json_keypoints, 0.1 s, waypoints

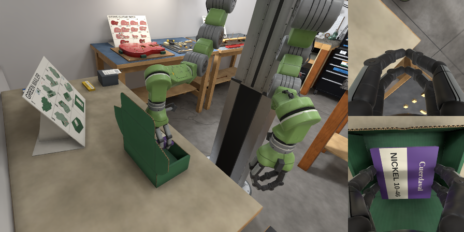R 547 13 110, -1 0 -100, -5 100 0, 98, tips 18 -58 148, 18 56 147, -18 56 147, -18 -58 147. L 380 370 130, 0 0 -100, -65 76 0, 0, tips 19 5 146, 18 -8 146, -18 -8 146, -18 5 146. Base. Camera 869 490 611, -54 -63 -56, -80 59 9
{"right": {"points": [547.9, 13.4, 230.0, 549.7, -45.9, 110.1, 544.4, 72.1, 109.8], "thumb": [18.1, -58.5, 147.6], "index": [18.4, 55.6, 147.4], "middle": [-18.4, 55.7, 147.1], "ring": [-18.4, -58.3, 146.9]}, "left": {"points": [380.2, 369.0, 249.8, 373.5, 377.1, 129.8, 386.5, 361.9, 129.7], "thumb": [18.6, 5.3, 146.0], "index": [18.4, -7.7, 146.2], "middle": [-18.4, -8.5, 145.8], "ring": [-18.4, 4.5, 146.2]}, "base": [0.0, 0.0, 0.000]}

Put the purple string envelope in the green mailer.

{"right": {"points": [548.0, 12.9, 157.0, 549.4, -39.2, 37.1, 544.7, 64.4, 36.9], "thumb": [18.1, -22.4, 145.6], "index": [18.4, 1.8, 138.0], "middle": [-18.4, 0.8, 136.8], "ring": [-18.4, -2.0, 137.7]}, "left": {"points": [380.9, 369.4, 249.2, 374.2, 377.5, 129.3, 387.2, 362.3, 129.2], "thumb": [18.7, 1.7, 144.8], "index": [18.4, -4.0, 144.5], "middle": [-18.4, -3.7, 144.6], "ring": [-18.4, 1.5, 144.1]}, "base": [0.0, 0.3, 0.000]}
